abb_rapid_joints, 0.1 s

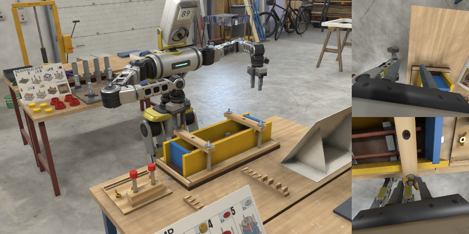R joints 79 54 -82 133 -95 93 71, 313 -169 980, 0 2 -100, 13 -99 -2, 35. L joints 85 102 -78 130 -84 95 110, 268 399 1031, 0 0 -100, 99 -15 0, 50. Torso joints 451. Base. Camera 1447 -955 1604, -76 52 -39, 58 82 -5
T_ROB_R: MoveAbsJ [79.3,54.0,-82.0,133.5,-94.7,92.7,71.5], vmax, fine, tool0;
T_ROB_R: g_MoveTo 35.2;
T_ROB_L: MoveAbsJ [84.9,102.4,-77.6,130.2,-84.4,94.8,109.6], vmax, fine, tool0;
T_ROB_L: g_MoveTo 50.3;
Set_torso [451.0];
Set_base [0.0,0.0,0.0];

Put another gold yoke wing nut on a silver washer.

T_ROB_R: MoveAbsJ [82.7,54.9,-78.7,133.8,-89.1,95.6,72.9], vmax, fine, tool0;
T_ROB_R: g_MoveTo 50.1;
